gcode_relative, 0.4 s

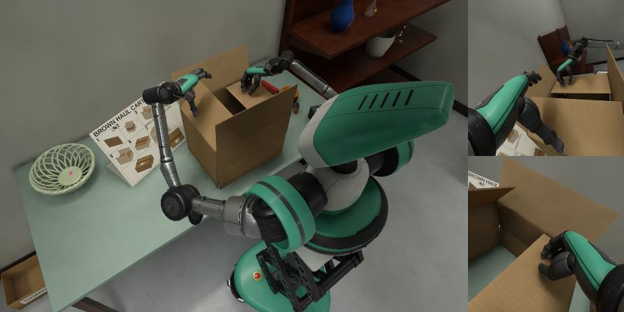R 595 -133 296, 1 35 -94, 96 26 11, 16, tips 15 31 124, 21 62 125, 4 62 125, -13 63 122, -27 65 109. L 537 119 429, 1 -49 -87, -54 73 -41, 96, tips 15 30 113, 21 -123 113, 4 -123 114, -13 -124 111, -28 -118 92. Base. Camera -162 478 1104, 49 -35 -80, -58 -82 1

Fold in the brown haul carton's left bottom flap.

T1 G91 G1 X0.1 Y-6.0 Z-0.3 A0.0 B0.0 C0.0 S16.4
T2 G91 G1 X-33.2 Y-85.5 Z-26.0 A7.1 B-12.7 C-22.8 S96.0
T2 M100 (thumb) -0.3 2.7 -2.0
T2 M100 (index) 0.0 -3.5 -2.1
T2 M100 (middle) 0.0 -3.2 -2.0
T2 M100 (ring) 0.0 -2.4 -2.7
T2 M100 (little) -0.3 -2.1 -3.1
